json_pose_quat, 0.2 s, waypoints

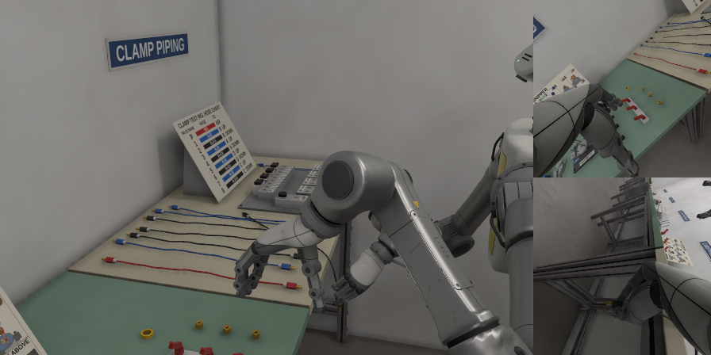R 459 64 759, 63 -2 -78, 7 100 4, 2, tips 16 37 135, 17 64 136, 7 47 80, -11 43 71. L 403 529 1052, 0 0 -100, -100 0 0, 104, tips 9 10 133, 25 -112 135, 7 -113 135, -11 -113 131. Base. Camera 120 1146 1469, 43 -85 -32, -89 -45 -1
{"right": {"position": [0.459, 0.064, 0.759], "rotation": [0.334, 0.039, 0.942, 0.005], "gripper": 0.002, "thumb": [0.016, 0.037, 0.135], "index": [0.017, 0.064, 0.136], "middle": [0.007, 0.047, 0.080], "ring": [-0.011, 0.043, 0.071]}, "left": {"position": [0.403, 0.529, 1.052], "rotation": [0.001, 0.707, -0.707, 0.000], "gripper": 0.104, "thumb": [0.009, 0.010, 0.133], "index": [0.025, -0.112, 0.135], "middle": [0.007, -0.113, 0.135], "ring": [-0.011, -0.113, 0.131]}, "base": [0.000, 0.000, 0.000]}

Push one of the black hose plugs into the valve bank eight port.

{"right": {"gripper": 0.000, "thumb": [0.018, 0.058, 0.127], "index": [0.020, 0.044, 0.127], "middle": [0.007, 0.047, 0.077], "ring": [-0.011, 0.043, 0.068]}}
